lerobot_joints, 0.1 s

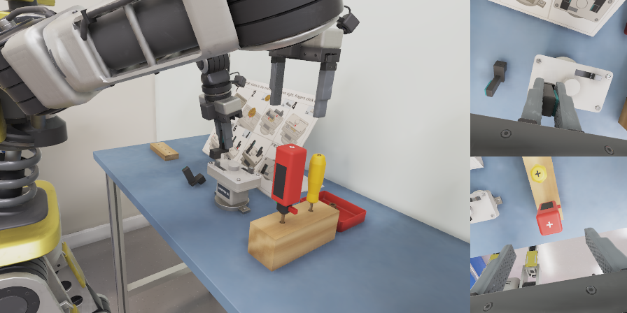R joints 119 55 -98 102 -71 102 -140, 418 -262 1154, 0 0 -100, 12 -99 0, 90. L joints 109 11 -111 101 92 -71 94, 432 -2 1003, 23 3 -97, 11 -99 0, 14. Torso joints 454. Base. Camera 46 -682 1256, 49 80 -35, 86 -50 6
{"right_j1.pos": 119.0, "right_j2.pos": 55.2, "right_j3.pos": -98.1, "right_j4.pos": 101.5, "right_j5.pos": -70.5, "right_j6.pos": 102.1, "right_j7.pos": -139.7, "right_grip.pos": 82, "left_j1.pos": 108.7, "left_j2.pos": 11.3, "left_j3.pos": -110.7, "left_j4.pos": 100.5, "left_j5.pos": 91.7, "left_j6.pos": -71.4, "left_j7.pos": 94.2, "left_grip.pos": 13, "t1.pos": 454.0, "forward.pos": 0.0, "left.pos": 0.0, "turn_left.pos": 0.0}

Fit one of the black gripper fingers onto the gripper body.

{"right_j1.pos": 119.0, "right_j2.pos": 55.2, "right_j3.pos": -98.1, "right_j4.pos": 101.6, "right_j5.pos": -70.5, "right_j6.pos": 102.0, "right_j7.pos": -139.6, "right_grip.pos": 82, "left_j1.pos": 108.3, "left_j2.pos": 10.7, "left_j3.pos": -110.9, "left_j4.pos": 99.6, "left_j5.pos": 90.9, "left_j6.pos": -70.9, "left_j7.pos": 94.3, "left_grip.pos": 0, "t1.pos": 454.1, "forward.pos": 0.0, "left.pos": 0.0, "turn_left.pos": 0.0}
